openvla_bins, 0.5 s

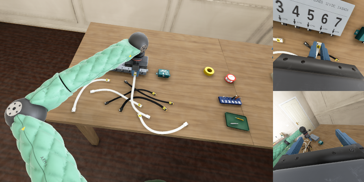R 539 -149 543, -77 -53 35, 60 -45 66, 110. L -8 -95 787, -8 54 84, 99 13 1, 14. Camera 660, 8 -54 -84

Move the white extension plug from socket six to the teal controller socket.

128 128 128 128 128 128 255 177 109 70 128 128 128 1
